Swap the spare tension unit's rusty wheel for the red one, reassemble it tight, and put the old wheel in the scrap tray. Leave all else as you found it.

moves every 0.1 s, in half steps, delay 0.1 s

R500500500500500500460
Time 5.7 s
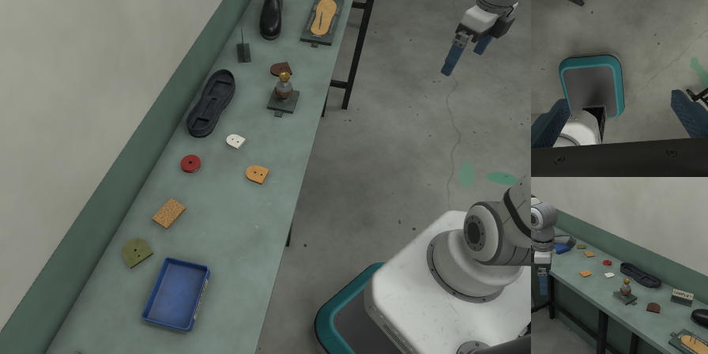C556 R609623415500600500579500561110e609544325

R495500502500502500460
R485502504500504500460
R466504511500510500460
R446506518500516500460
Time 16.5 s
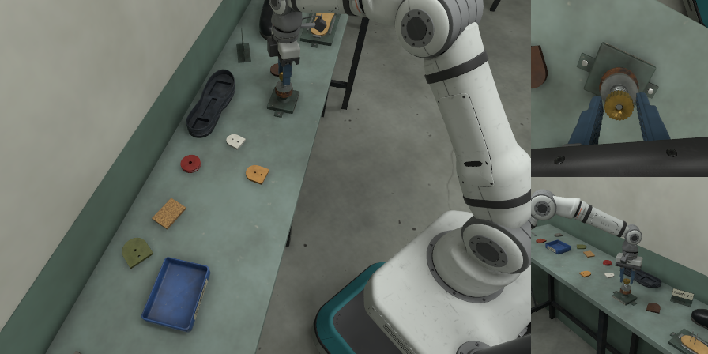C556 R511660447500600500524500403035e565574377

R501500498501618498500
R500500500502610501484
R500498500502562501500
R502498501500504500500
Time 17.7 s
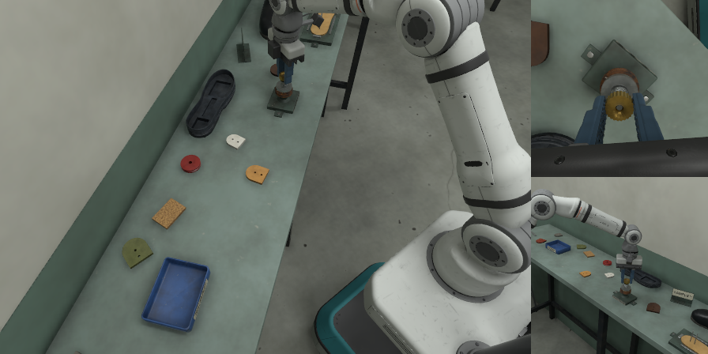C556 R511660447500600500557500418028e566573377

R501498498498380499500
R501498498498380499500
R500498500498382499500
R500498500500382500500
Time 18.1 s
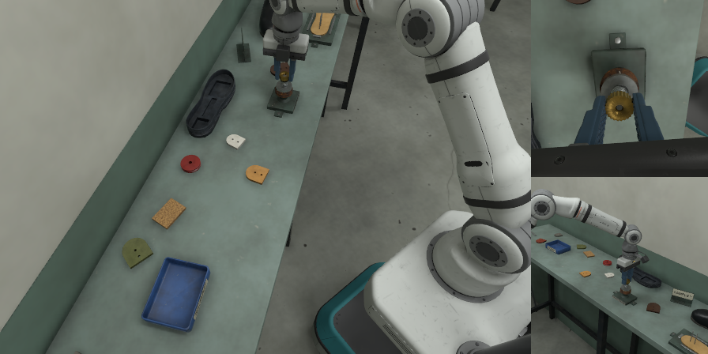C556 R511660447499600500599501487028e566573377

R500498500500382500500
R498498499500380500500
R498498499500380500500
R498498499500382500500
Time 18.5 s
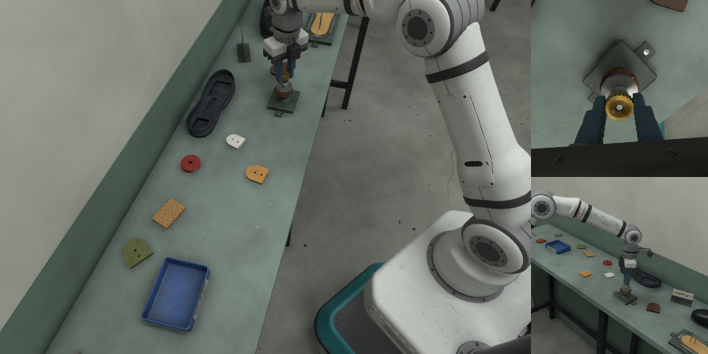C556 R511660447500600500577500564028e566574377

R498498499500382500500
R498498499500380500500
R498498499500380500500
R498498499500382500500
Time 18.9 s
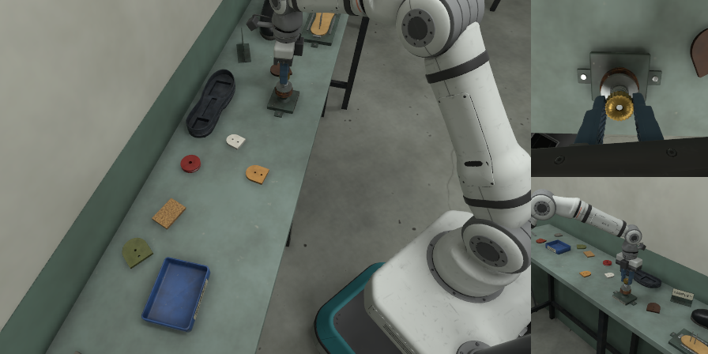C556 R511660447500600500506500600028e565574377

R499498497500382500500
R499498497500380500500
R499498497500380500500
R499498497500382500500
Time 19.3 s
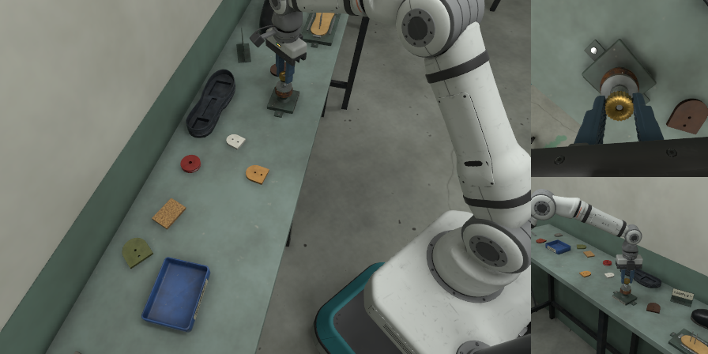C556 R511660447500600500431500572028e566573377

R499498497500382500500
R499498497500380500500
R499498497498380499500
R499498497498388499500
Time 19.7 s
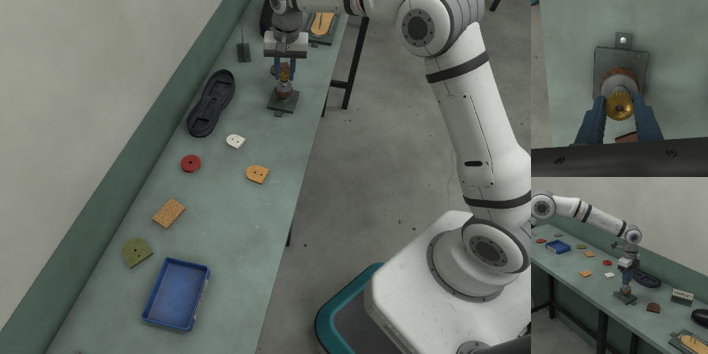C556 R511660447500600500400500498028e566573377

R499498497500428500500
R499498497500470500500
hold
hold
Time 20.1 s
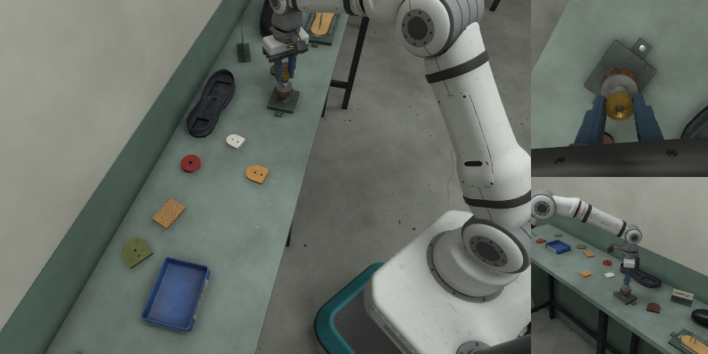C556 R511660447500600500410500457028e565574377

R499498497500512500510
R499498497500528500508
R499498497500564500500
R501500498500596500500
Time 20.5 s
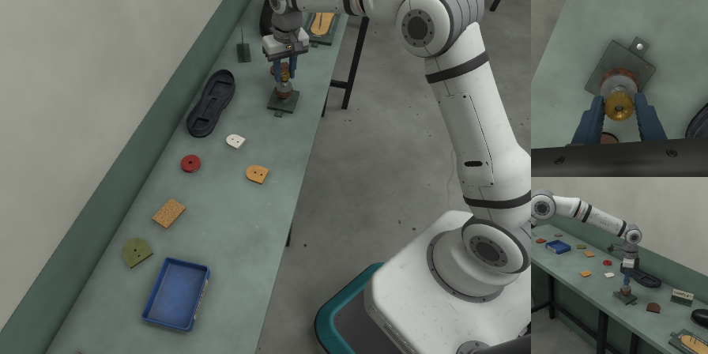C556 R511660447500600500405500468035e565573377

R502500501500616500500
R502500501500618500500
R500500500500618500500
R500500500500618500500
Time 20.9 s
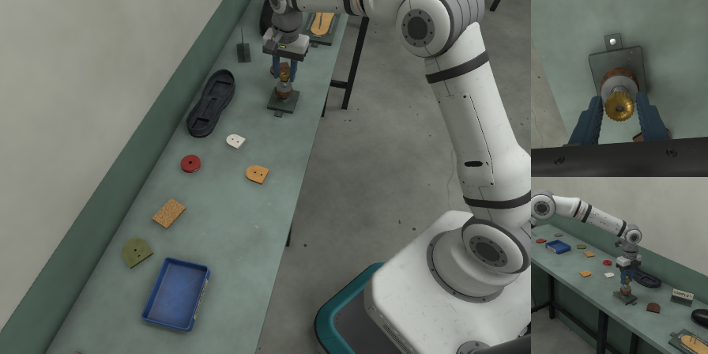C556 R511660447500600500410500544036e565573377

R500500500500620500500
R500498500501620498500
R500498500501618498500
R500500500500618500500
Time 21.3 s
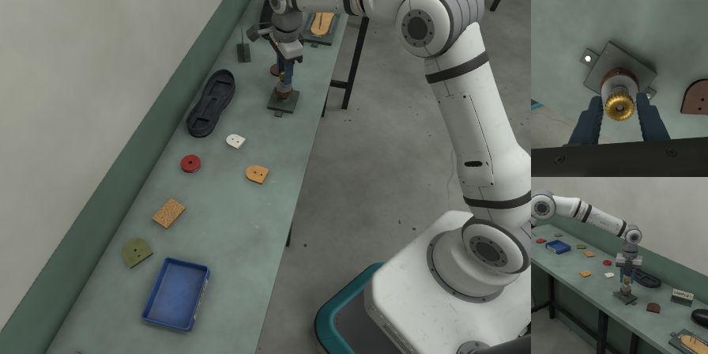C556 R511659447500600500472500596036e565574377

R500500500500618500500
R500500500500620500500
R500500500500620500500
R501500498502618501500
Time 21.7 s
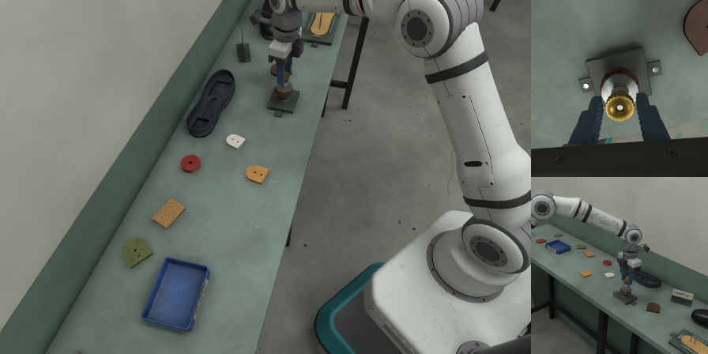C556 R511660447500600500542500591036e565574377

R501498498500618500500
R501498498500618500500
R500500500500620500500
R500500500500620500500
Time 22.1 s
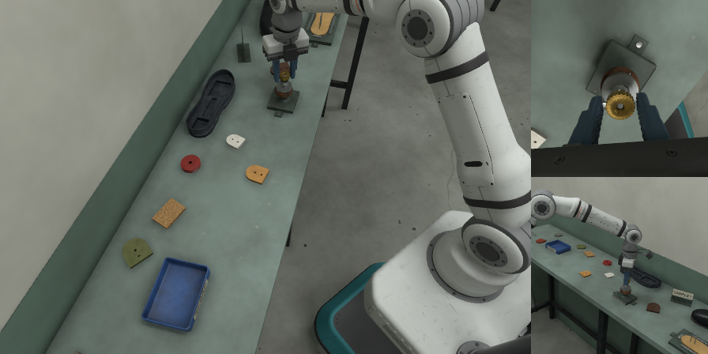C556 R511660447500600500598500521036e565573377

R500498500500618500500
R500500500500618500500
R500500500501618498500
R500500500500618500500
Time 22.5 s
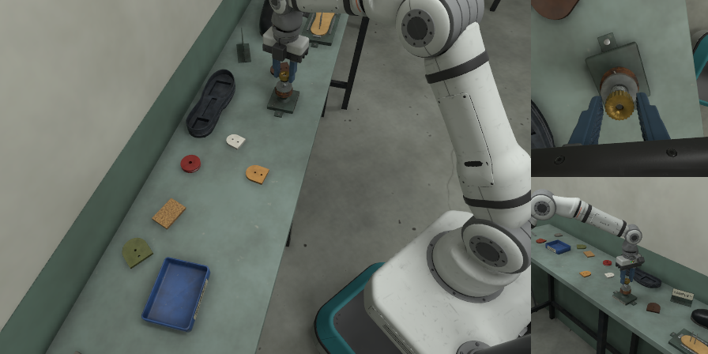C556 R511660447500600500582500443036e565574377

R500500500502618501500
R502500501502620501500
R501498498500620500500
R500498500500618500500
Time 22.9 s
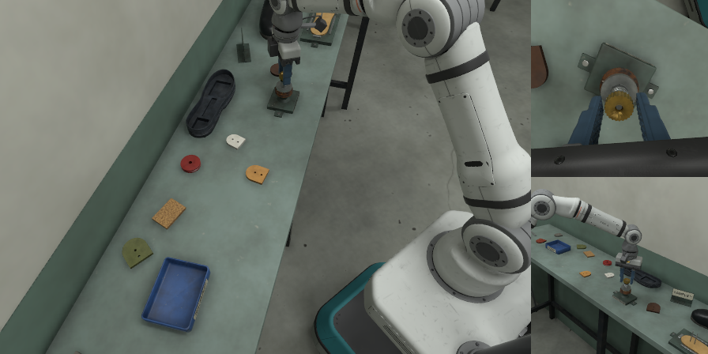C556 R511660447500600500514500401036e565573377

R500500500500618500500
R500500500500610500484
hold
R500498500500504500500
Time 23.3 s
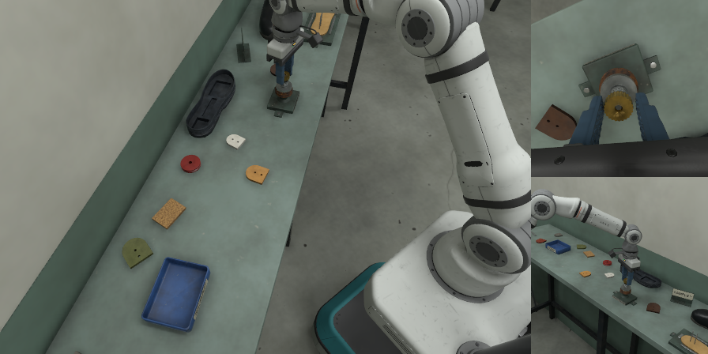C556 R511660447500600500441500419030e565574377

R499498497500442500500
R499498497500404500500
R499498497500384500500
R501498498500380500500
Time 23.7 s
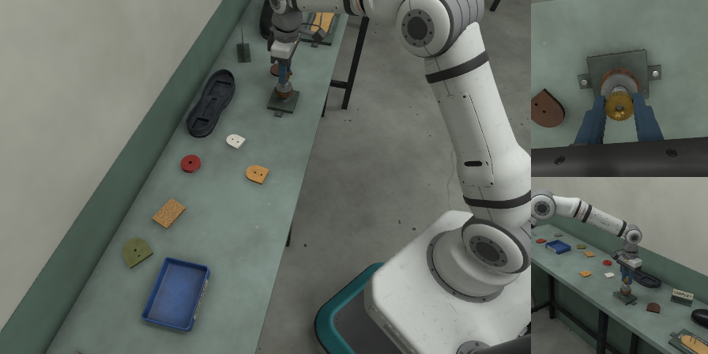C556 R511660447500600500479500402028e565574377

R501498498500380500500
R501498498500380500500
R501498498500380500500
R501498498500380500500
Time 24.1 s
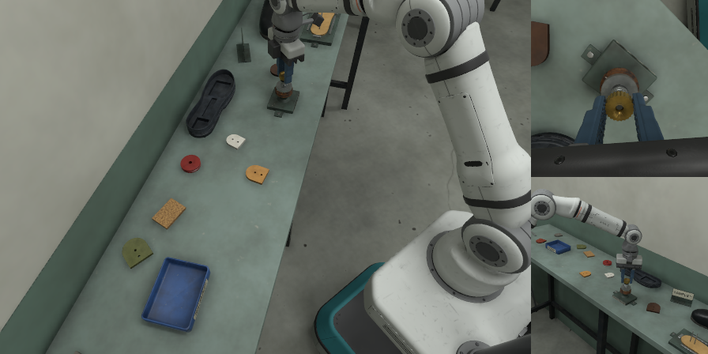C556 R511660447500600500557500418028e566573377

R501498498500380500500
R499498497498382499500
R499498497498382499500
R499498497500382500500
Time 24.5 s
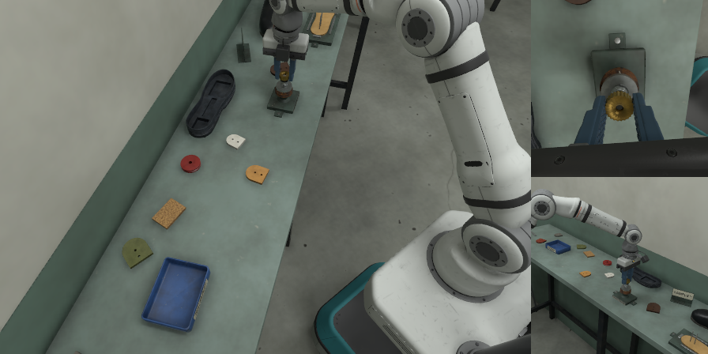C556 R511660447500600500599500486028e565573377

R498498499500380500500
R499498497498380499500
R499498497498380499500
R499498497498382499500
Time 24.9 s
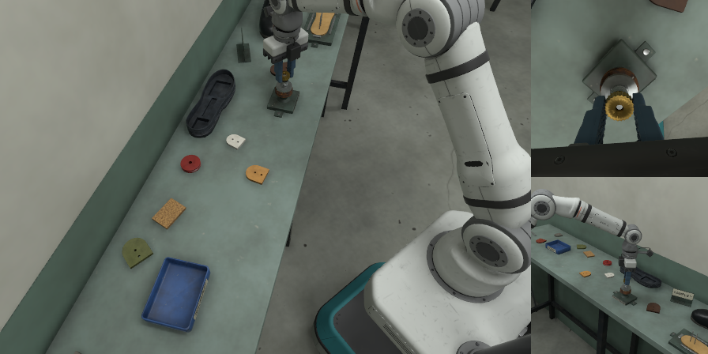C556 R511660447500600500583500556028e565573377

R498498499500382500500
R499498497500382500500
R499498497498380499500
R499498497498380499500
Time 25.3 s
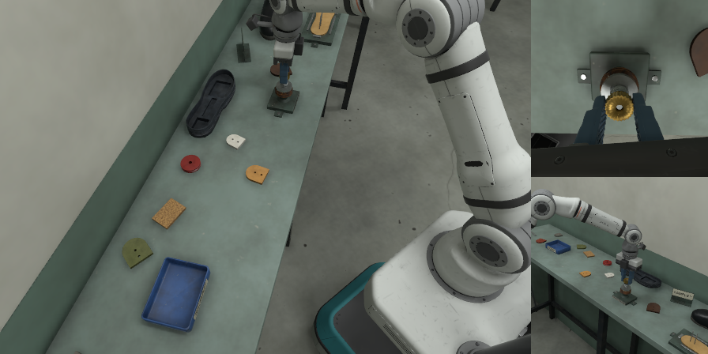C556 R511659447500600500506500600028e565573377

R499498497500380500500
R499498497498382499500
R499498497498382499500
R499498497498382499500
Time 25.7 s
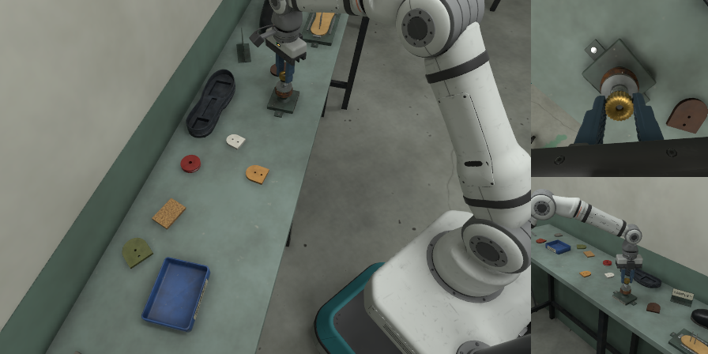C556 R511659447500600500431500572028e565573377

R499498497497380501500
R499498497498380499500
R499498497498380499500
R499498497498388499500
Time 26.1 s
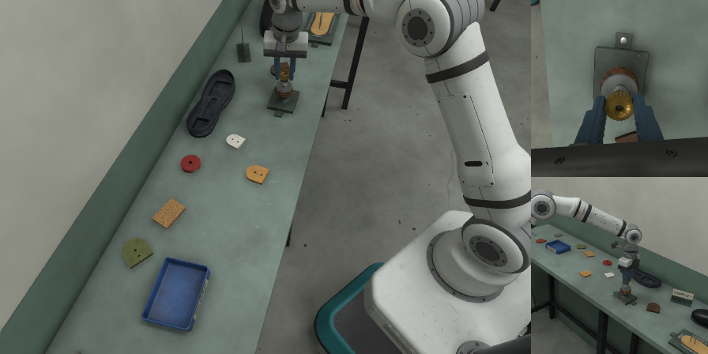C556 R511659447500600500400500498028e565573377

R499498497500428500500
R499498497500470500500
hold
hold
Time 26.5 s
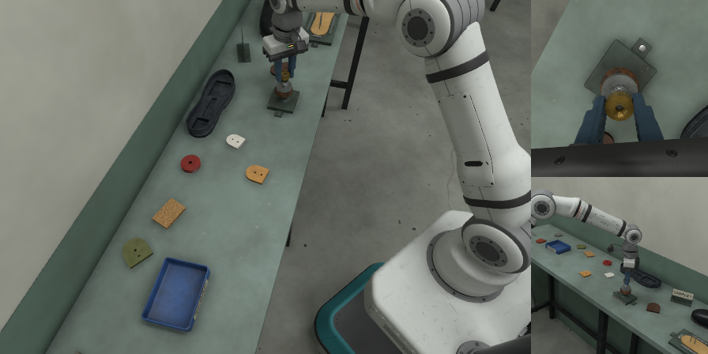C556 R511659447500600500410500457028e565573377

R499498497500512500510
R499498497500528500508
R499498497500564500500
R501498498500598500500
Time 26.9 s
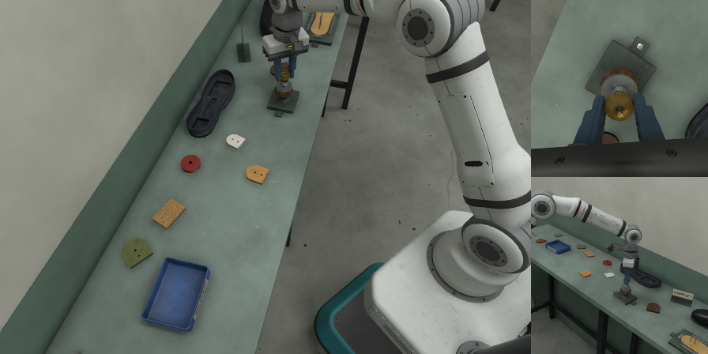C556 R511659447500600500407500464029e565573377

R502500501500616500500
R502500501500618500500
R500500500500618500500
R500498500500620500500
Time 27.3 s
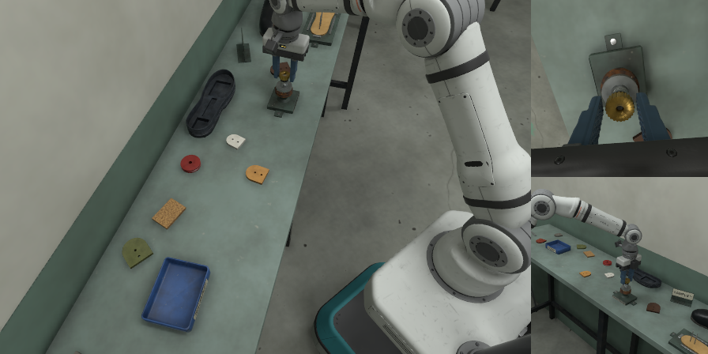C556 R511659447500600500406500535036e566573377

R500500500500620500500
R500500500500618500500
R500500500500618500500
R500498500500618500500
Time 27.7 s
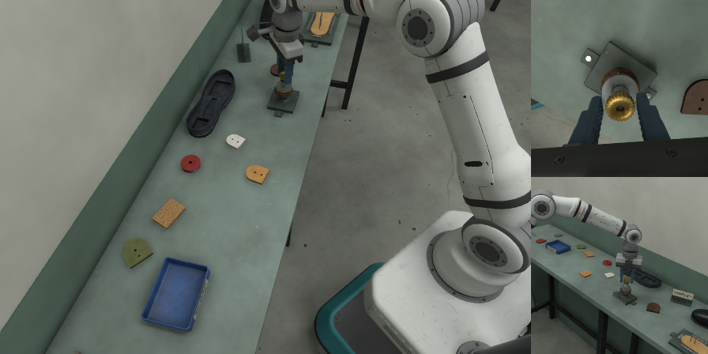C556 R511659447500600500462500592036e566573377

R500498500501618498500
R500500500501618498500
R500500500500620500500
R500500500502620501500
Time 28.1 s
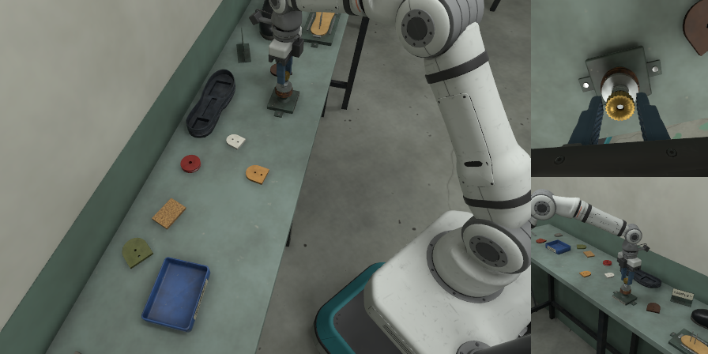C556 R511659447500600500551500586036e565574377

R500498500500620500500
R499500497500618500500
R500500500500618500500
R500500500500618500500
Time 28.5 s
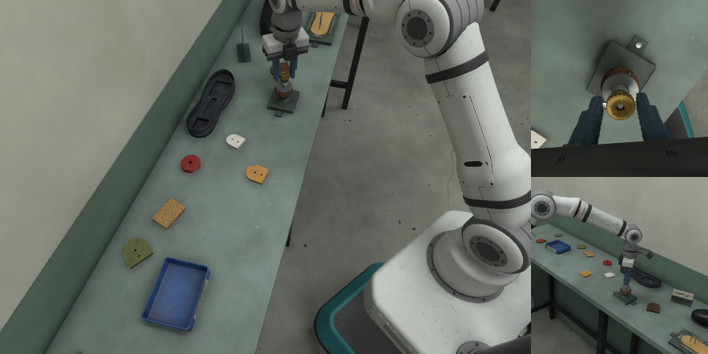C556 R511659447500600500598500521036e565574377

R500498500500618500500
R500500500500618500500
R502500501502620501500
R500500500502620501500
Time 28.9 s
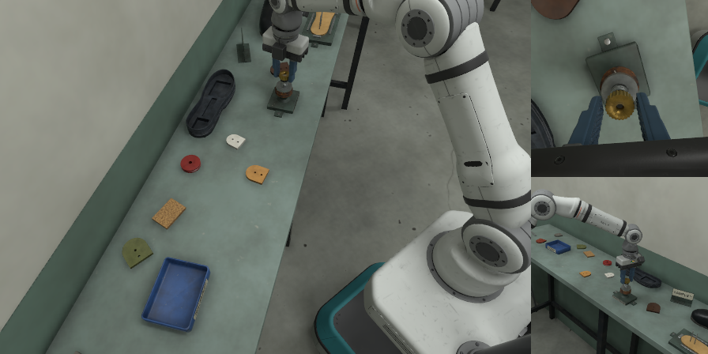C556 R511659447500600500582500443036e565574377

R501498498500618500500
R501498498500618500500
R500500500500618500500
R500500500500620500500
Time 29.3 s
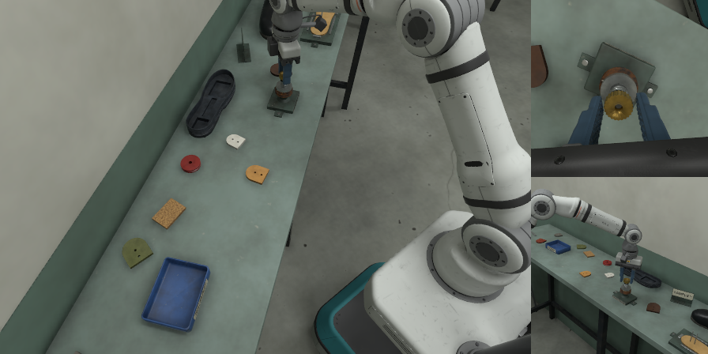C556 R511659447500600500514500401036e566573377

R500500500500618500500
R500498500501610498484
hold
R500500500500504500500
